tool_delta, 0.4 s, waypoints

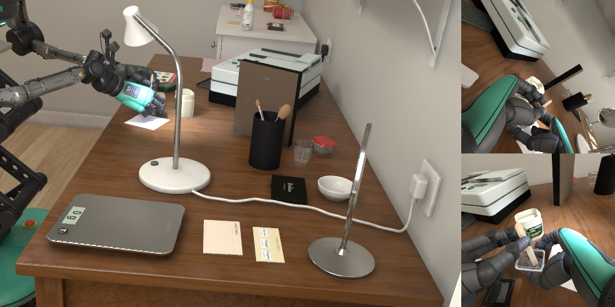R -189 510 1434, 23 70 67, 95 -2 -30, 32, tips 15 21 124, 24 67 125, 7 68 125, -10 43 56, -22 42 51. L -197 438 1446, 52 8 -85, -84 -12 -52, 0, tips 16 -42 124, 24 -54 125, 7 -53 125, -11 -43 56, -22 -42 51. Base. Camera 529, 4 41 91, 100 -9 0

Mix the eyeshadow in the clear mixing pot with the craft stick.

R500500500500500500485t501521495i499490497m499490497r500499501l500500500 L501497499502500508500t501484494i499507497m499509495r500500500l500500500 B500500500
